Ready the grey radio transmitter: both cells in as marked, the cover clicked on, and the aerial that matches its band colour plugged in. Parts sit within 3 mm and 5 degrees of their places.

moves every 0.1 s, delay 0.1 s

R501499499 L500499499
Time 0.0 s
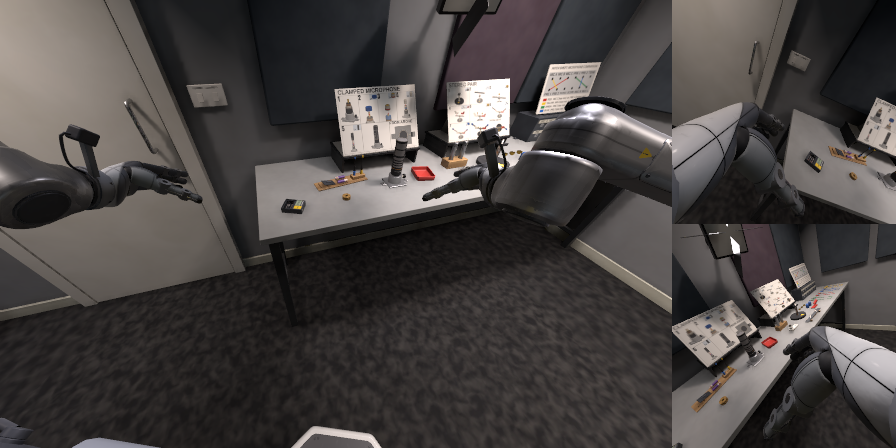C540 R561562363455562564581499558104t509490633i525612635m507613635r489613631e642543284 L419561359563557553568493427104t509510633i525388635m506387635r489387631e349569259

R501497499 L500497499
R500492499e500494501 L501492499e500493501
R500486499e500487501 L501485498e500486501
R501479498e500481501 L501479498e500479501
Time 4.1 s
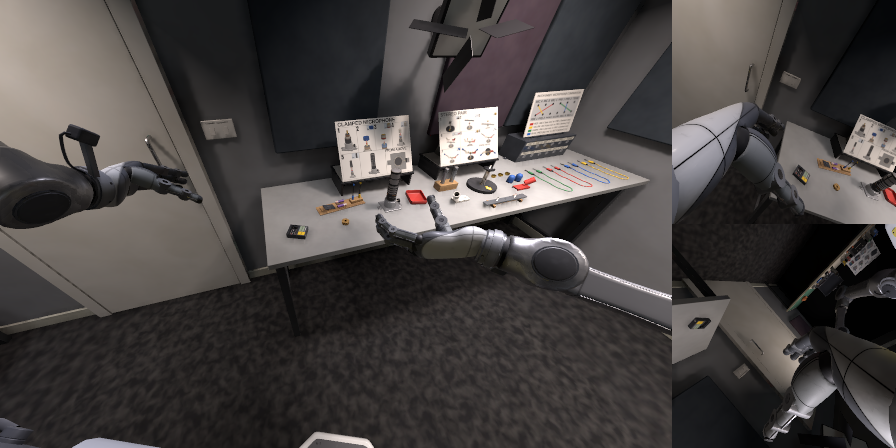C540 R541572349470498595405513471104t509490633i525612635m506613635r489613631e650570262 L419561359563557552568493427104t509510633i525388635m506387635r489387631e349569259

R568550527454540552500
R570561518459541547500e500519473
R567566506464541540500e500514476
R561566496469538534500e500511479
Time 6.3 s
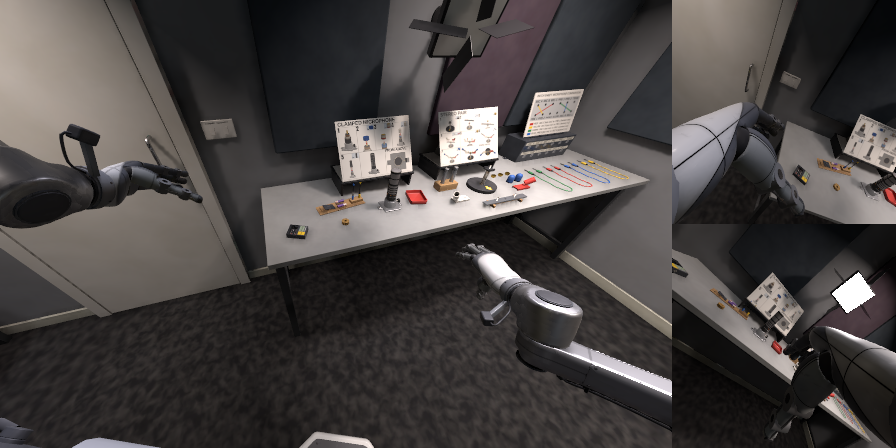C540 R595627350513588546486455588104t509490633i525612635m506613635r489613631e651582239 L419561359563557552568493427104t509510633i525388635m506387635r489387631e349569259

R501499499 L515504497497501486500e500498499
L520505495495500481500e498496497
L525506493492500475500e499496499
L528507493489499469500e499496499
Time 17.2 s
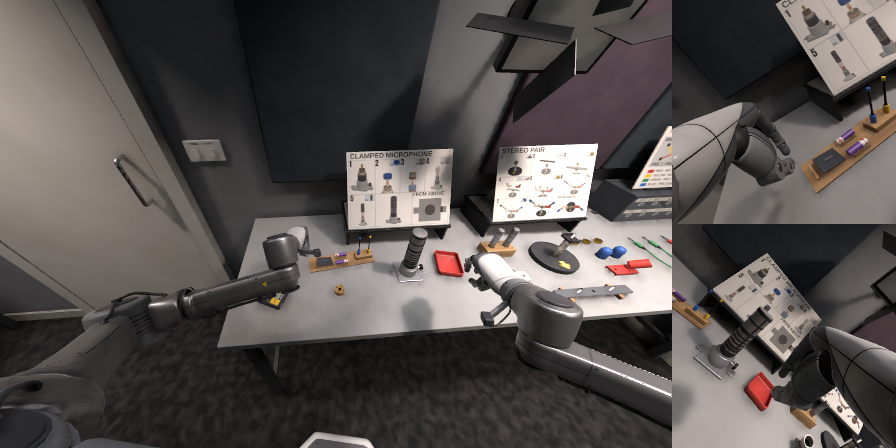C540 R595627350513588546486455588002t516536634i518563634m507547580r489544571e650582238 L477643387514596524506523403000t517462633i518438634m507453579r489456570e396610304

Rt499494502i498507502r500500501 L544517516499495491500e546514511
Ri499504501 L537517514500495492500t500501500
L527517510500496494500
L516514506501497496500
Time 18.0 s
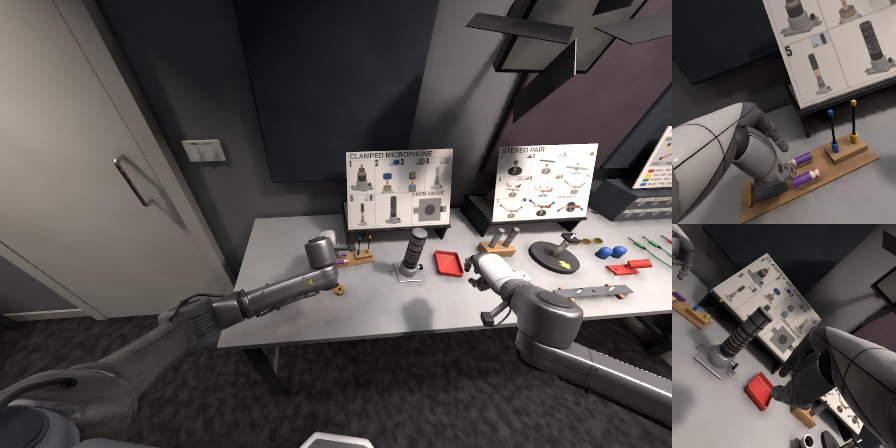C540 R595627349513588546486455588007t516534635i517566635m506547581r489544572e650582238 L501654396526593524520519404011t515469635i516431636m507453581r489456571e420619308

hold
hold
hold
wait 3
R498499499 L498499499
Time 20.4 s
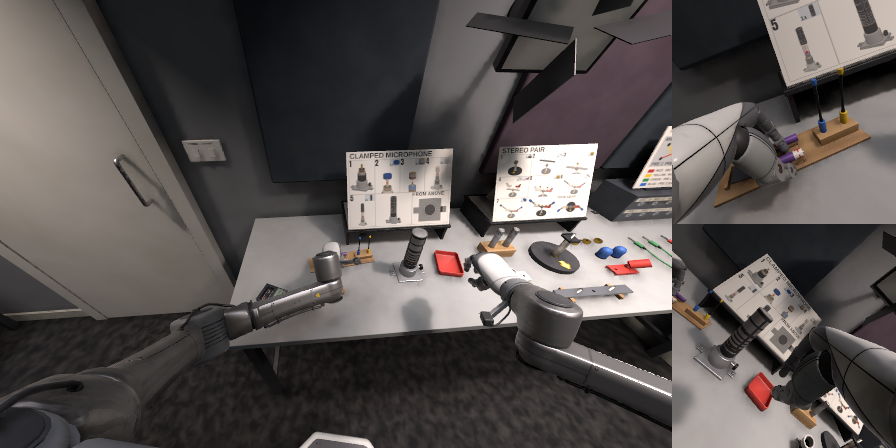C540 R595627350513588546486455588007t516534635i517566635m506547581r489544572e650582239 L504667395526594524521519404011t515469634i516431636m507453581r489456571e425623305

L498500500500499500500
hold
hold
Lt500499500i500503500
Li500506500
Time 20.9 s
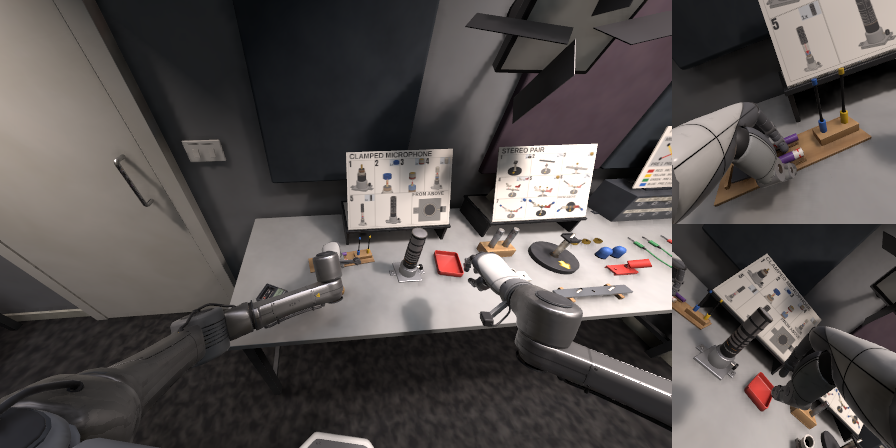C540 R595627350513588546486455588007t516534635i517566635m506547581r489544572e650582239 L504667395526594524522519404011t515469634i516431636m507453581r489456571e425623305

Li501507500
Li501507500
Li501507500
Li501507500
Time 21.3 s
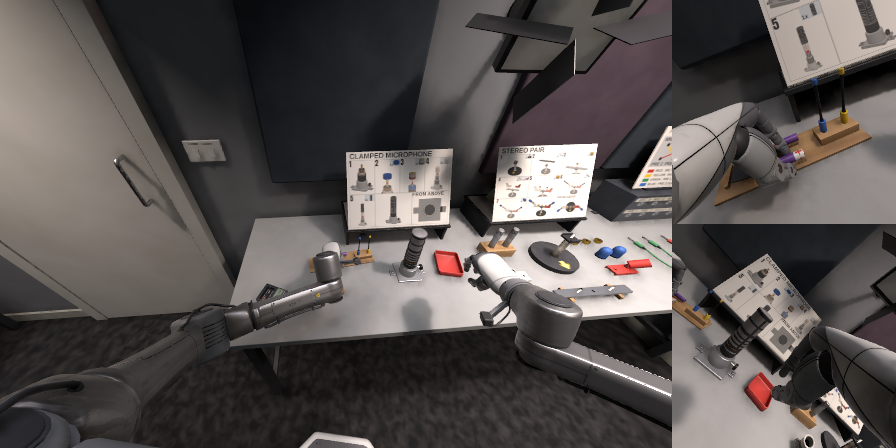C540 R595627350513588546486455588007t516534635i517566635m506547581r489544572e650582239 L504667395526594524522519404007t515469635i517439636m507453581r489456571e425623305

Lt501495499i501505498m500500499
Lt501490497i501508496m500500497r500500498
Lt501487497i501509496m500500496r500500497
Lt502484496i502512495r500500497
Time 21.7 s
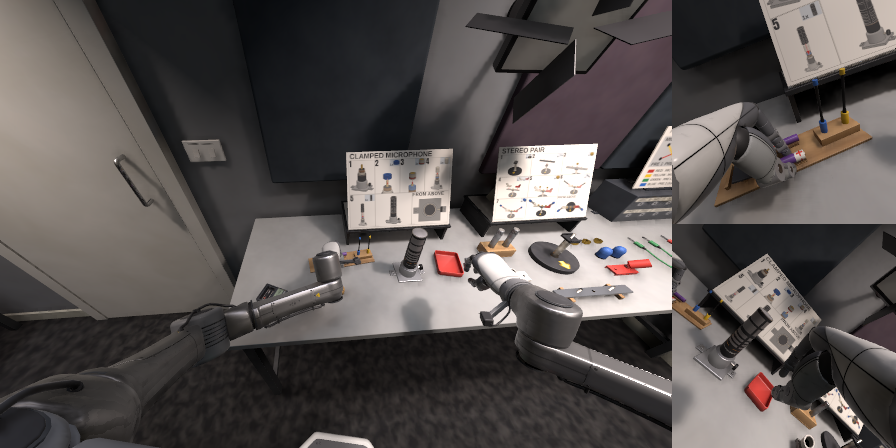C540 R595627350513588546486455588007t516534635i517566635m506547581r489544572e650582239 L504667395526594524522519404004t516468634i517442636m507453578r489456570e425623305

Lt501485497i502512496m500500497r500500497
Lt501486497m500500497r500500497
Lt501486496m500500497r500500497
Lt501486496i502513495m500500497r500499497
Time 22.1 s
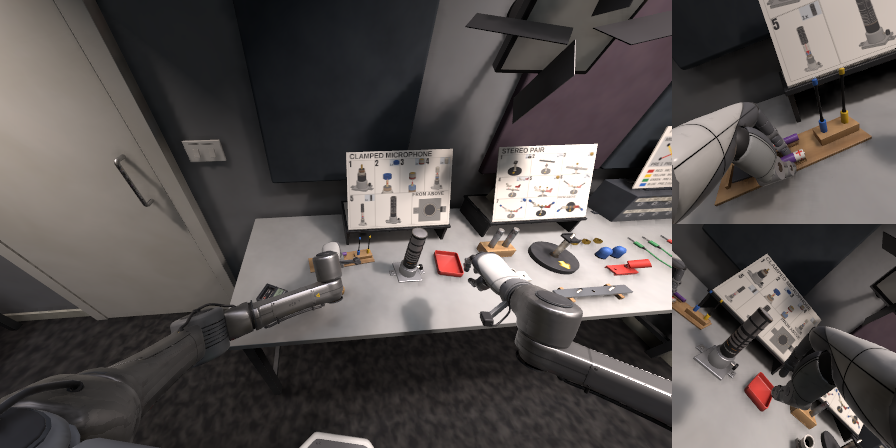C540 R595627350513588546486455588007t516534635i517566635m506547581r489544572e650582239 L504667395526594524522519404003t516467635i517441636m507453574r489456566e425623305

L499498500
L499495500t501486496m500500497r500499497
L499491499500501499500t501488497i502511497m500500497
L499487498500503499500t501492498i501507498r500499498
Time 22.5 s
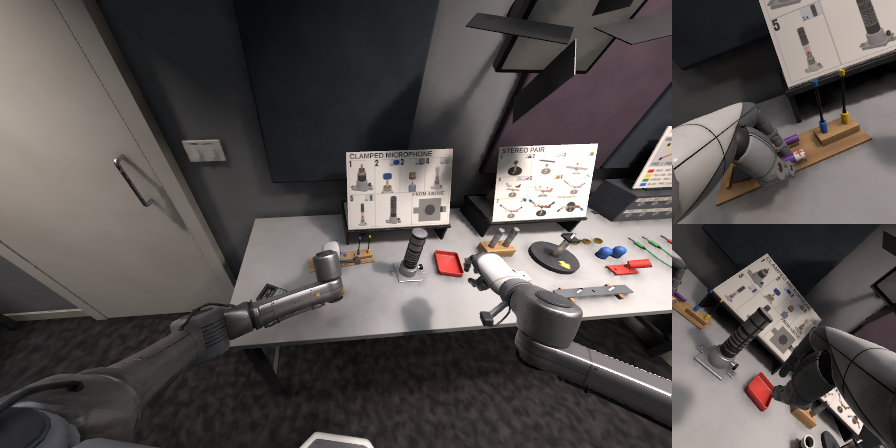C540 R595627350513588546486455588007t516534635i517566635m506547581r489544572e650582239 L504666395526594524522519404003t516467635i518442636m507453571r489455562e425623305

L496485498500506500500t501493498i501507498m500499499r500499500
L494485497499510500500t501493498m500499501r500500502
L488486496497514500500m500500502
L484487495497517499500t501492498e464478510
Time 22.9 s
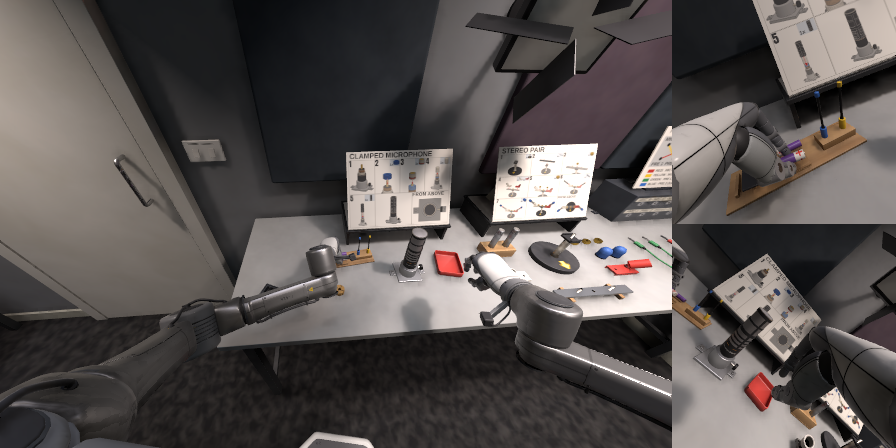C540 R595627349513588546486455588007t516534635i517566635m506547581r489544572e650582239 L503661394528594520512518402004t516467634i517441636m507452570r489454562e420620306

L481487494497519499500t501491498i502509497
L479489492496520500500t501489497i502510496m500500499r500500499
R499499499 L478490491496520500500t501488497i502511496m500499498
L478491492496520500500t501487497i501512496m500499498r500499498
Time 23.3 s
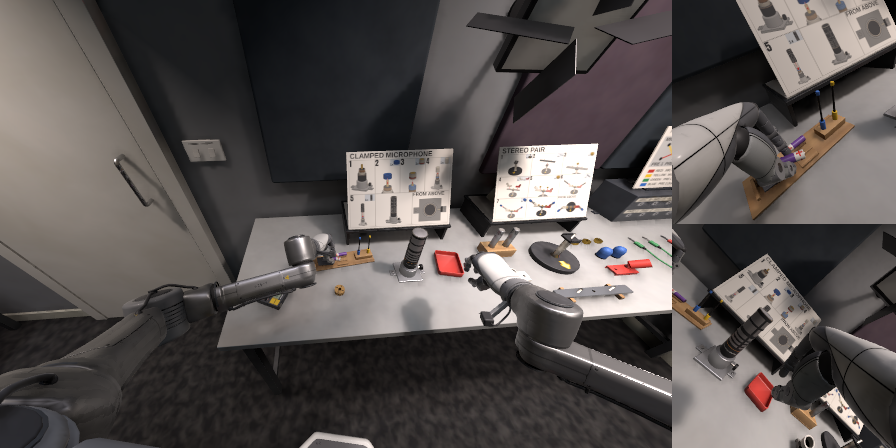C540 R595627349513588546486455588007t516534635i517566635m506547581r489544572e650582238 L496656391532595508485513402004t516467634i518441636m507452571r489455562e405611309

L478493492496520500500t501486496m500499498
L479494492496521501500t501487496i502514495
L478495491496521501500t501487496r500500499
L478494491496520501500t501487497
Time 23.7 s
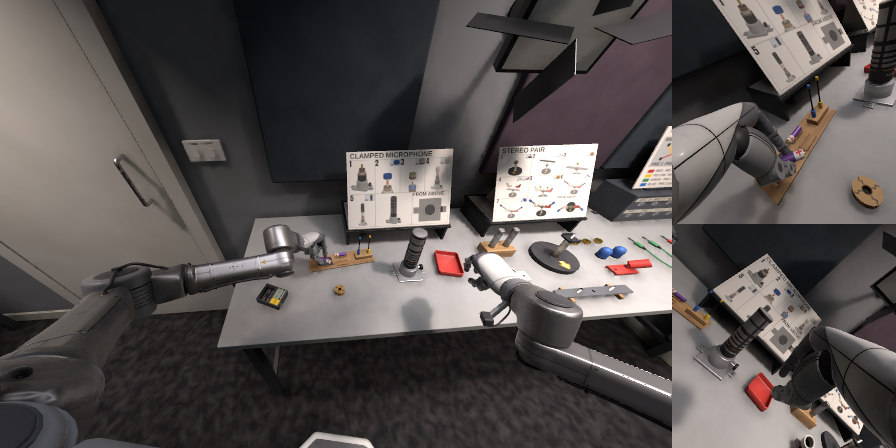C540 R595627349513588546486455588007t516534635i517566635m506547581r489544572e650582238 L487654387531595494458508410004t516466634i517441636m507451568r489454561e393596313

L478494491497520501500t501486496i502513495
L478495491497520502500t501486496
L478496492497520503500t501486496
L478497492497519503500t501486496
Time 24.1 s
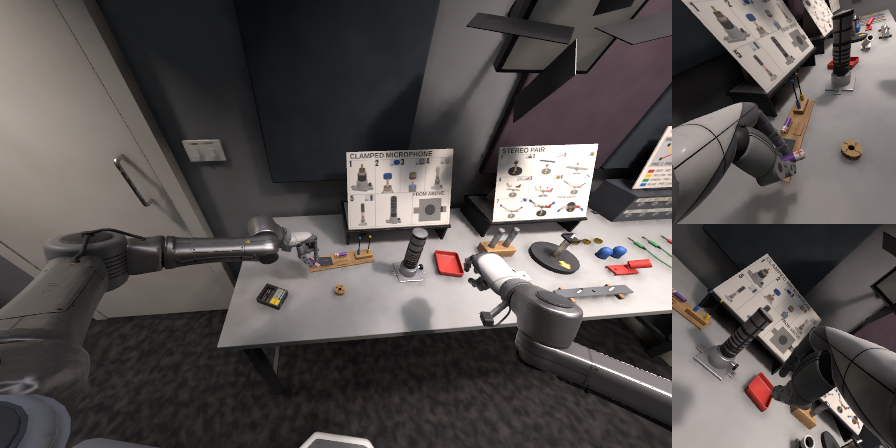C540 R595627349513588546486455588007t516534635i517566635m506547581r489544572e651582238 L479653383525595483435504425004t516466634i517441636m507451568r489454560e386577318

L479497491497520503500t501486496
L479497490497520503500t501486496
L480497490497520503500t501486496
L480498490497520503500t501486496
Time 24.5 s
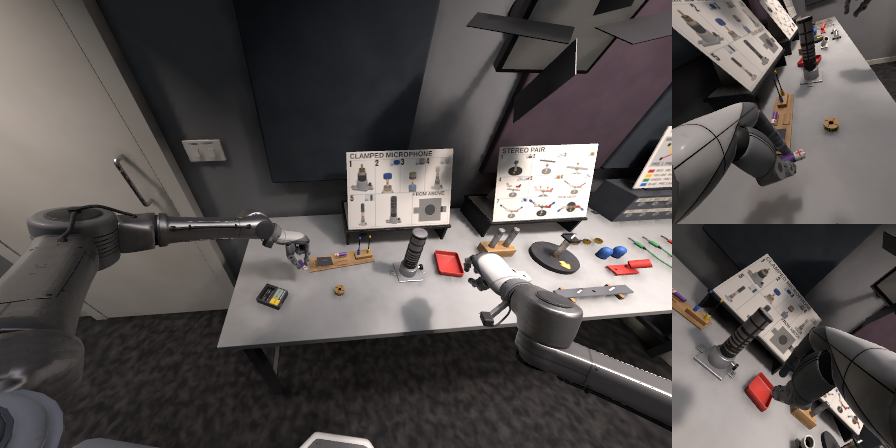C540 R595627349513588546486455588007t516534635i517566635m506547581r489544572e650582238 L469652379516595474417499445004t516466634i517441636m507451568r489454560e386566322

L480499490497521503500t501486496
L480499490498521503500t501486496
L480500490498520504500t501486496
L480501489498520504500t501486496e508500505
